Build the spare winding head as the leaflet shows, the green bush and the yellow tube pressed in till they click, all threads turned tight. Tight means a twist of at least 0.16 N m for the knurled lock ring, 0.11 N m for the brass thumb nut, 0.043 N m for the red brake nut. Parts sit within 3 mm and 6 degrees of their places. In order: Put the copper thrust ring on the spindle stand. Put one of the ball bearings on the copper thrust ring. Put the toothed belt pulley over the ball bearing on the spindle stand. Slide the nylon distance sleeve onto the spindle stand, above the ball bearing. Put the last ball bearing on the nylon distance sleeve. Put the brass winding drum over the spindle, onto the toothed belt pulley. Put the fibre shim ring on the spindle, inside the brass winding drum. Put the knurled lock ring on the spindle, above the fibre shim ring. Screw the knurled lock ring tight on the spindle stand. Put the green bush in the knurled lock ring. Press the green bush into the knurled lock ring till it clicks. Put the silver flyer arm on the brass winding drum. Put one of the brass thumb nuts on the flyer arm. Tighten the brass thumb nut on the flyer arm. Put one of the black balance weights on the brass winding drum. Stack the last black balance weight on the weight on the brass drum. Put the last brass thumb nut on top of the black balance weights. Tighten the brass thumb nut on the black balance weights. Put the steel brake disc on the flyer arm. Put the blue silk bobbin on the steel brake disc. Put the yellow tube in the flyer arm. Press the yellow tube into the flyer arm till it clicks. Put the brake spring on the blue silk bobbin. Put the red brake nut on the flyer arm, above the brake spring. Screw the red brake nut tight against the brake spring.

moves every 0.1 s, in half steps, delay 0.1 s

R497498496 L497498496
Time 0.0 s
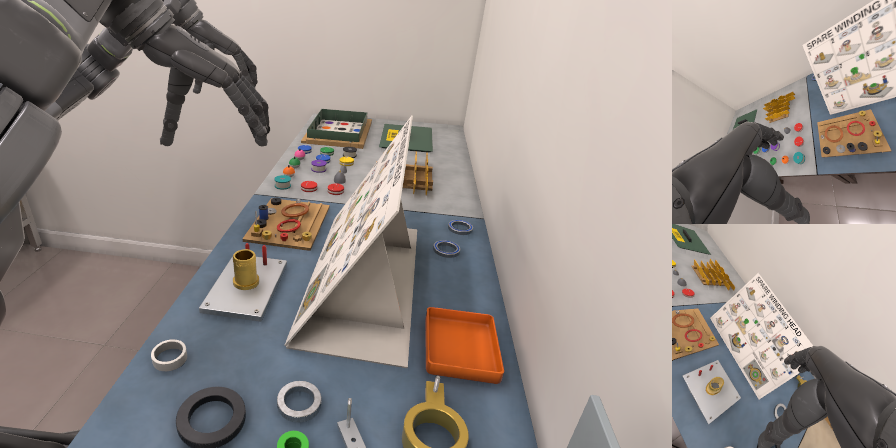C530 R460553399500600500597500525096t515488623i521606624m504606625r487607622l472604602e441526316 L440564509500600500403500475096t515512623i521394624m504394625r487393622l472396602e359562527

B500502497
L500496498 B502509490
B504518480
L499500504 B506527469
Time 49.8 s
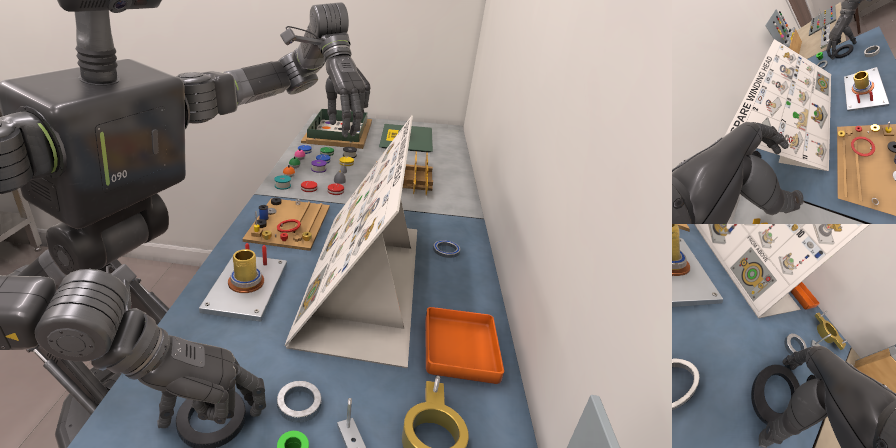C530 R461630352500600500597500525096t515490624i523603625m506604625r490540566l478539559e361576342 L504579495500600500457500590063t515493624i524415625m506414625r490460566l478461560e474570581

hold
Rt500505501i500498500m500497500
Rt500507501i500495500m500495500
Ri501495500m500495500
Rt500504500i501495500m500495500
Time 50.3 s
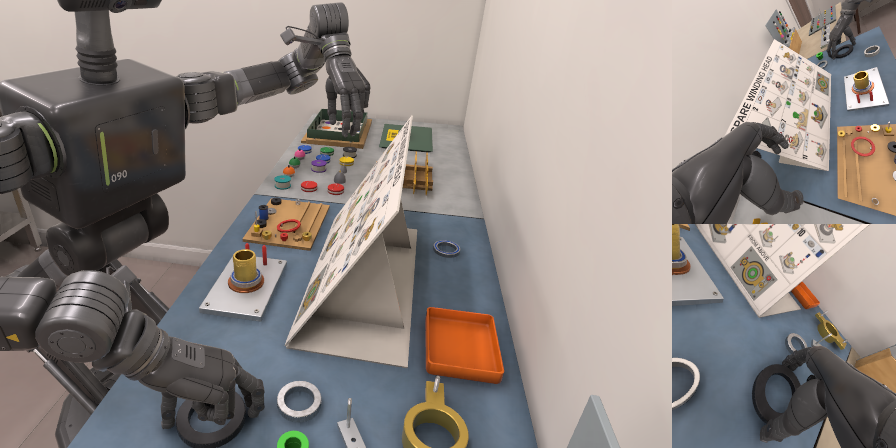C530 R461630352500600500597500525089t515496625i523599625m506601625r490540566l478539559e361576342 L504578495500600500457500590063t515493624i524415625m506414625r490460566l478461560e474570581

Rt500503500i500495500m501495500
Rt500498500i500498500m501495500
Ri500501500m500495500
Rt500505500i500498500m500499500
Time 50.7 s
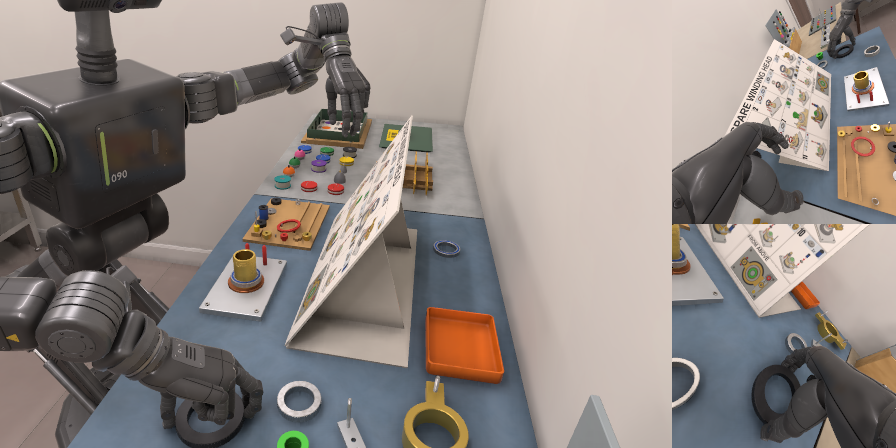C530 R461631352500600500597500525085t515495624i524595625m507595625r490540566l478539559e361576342 L504579495500600500457500590063t515493624i524415625m506414625r490460566l478461560e474570581

Rt500513501i500495501m500498500r500501498l500501498
Rt500518501i499492501m500495500r500500497l501500497
Ri499492501m500493500r500500497l501501497
Ri499491501m500492500r500500497l501501497
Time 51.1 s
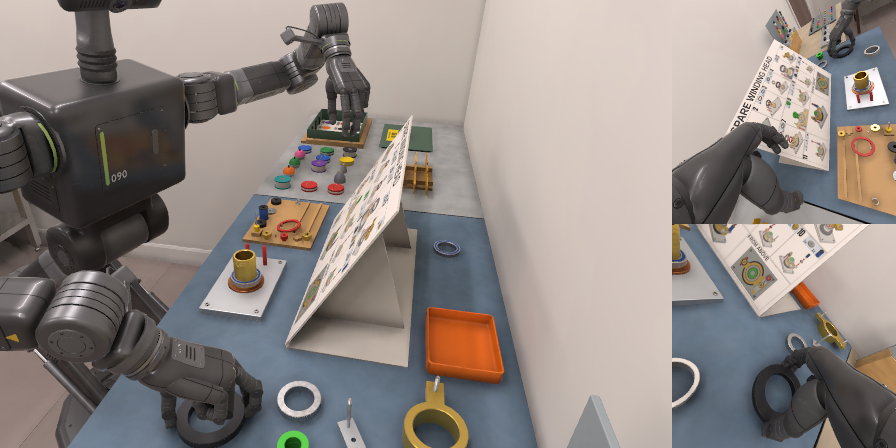C530 R461630352500600500597500525082t515499625i524595625m506596625r490540564l479539557e361576342 L504578495500600500457500590063t515493624i524415625m506414625r490460566l478461560e474570581

Rt501515501r500500497
Rr500500497l500500498
hold
Rr500500497l500500498
R498494500
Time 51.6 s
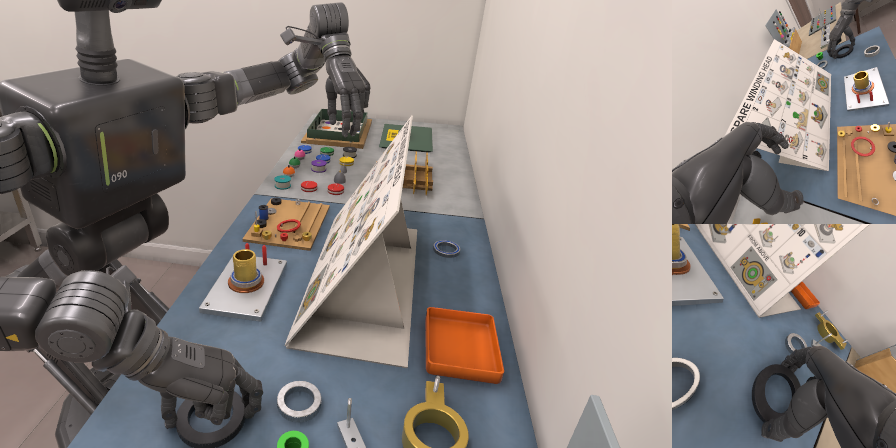C530 R461630352500600500597500525082t515499625i524595625m506595625r490540560l479540554e361576342 L504578495500600500457500590063t515493624i524415625m506414625r490460566l478461560e474570581

R498490500
R498484502r500501498l500501498
R499476504
R498470513500498500500
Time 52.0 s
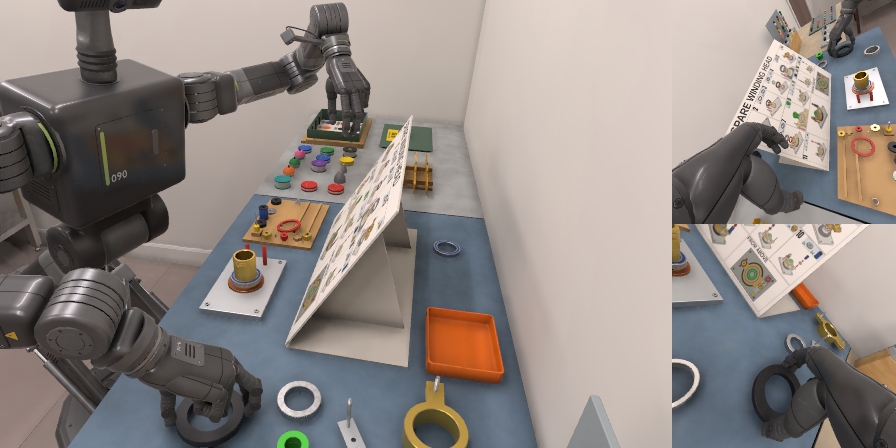C530 R461629352500600500597500525082t515499625i524595626m506595625r491540558l479540552e361575342 L504579495500600500457500590063t515493624i524415625m506414625r490460566l478461560e474570581

R498468523500496500500r499502499l500501500
R498468535500494500500
R498470545500492498500
R498470555500490500500
